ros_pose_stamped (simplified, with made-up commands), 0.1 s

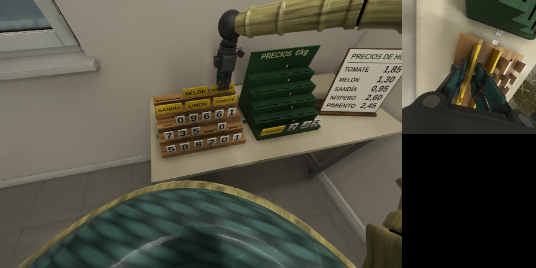R 721 112 189, -1 1 -100, -86 -50 0, 20. Base. Head 18 53. Camera 121 22 602, 57 19 -80, 31 -95 0
pose: {position: {x: 0.7206, y: 0.1121, z: 0.1891}, orientation: {x: -0.867, y: 0.499, z: 0.004, w: 0.001}}
gripper: {position: 0.0200}
base: {forward: 0.0000, left: 0.0000, turn_left: 0.000}
head: {pan: 0.315, tilt: 0.924}

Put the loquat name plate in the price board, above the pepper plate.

pose: {position: {x: 0.7208, y: 0.1119, z: 0.1888}, orientation: {x: -0.867, y: 0.499, z: 0.004, w: 0.001}}
gripper: {position: 0.0000}
head: {pan: 0.316, tilt: 0.923}
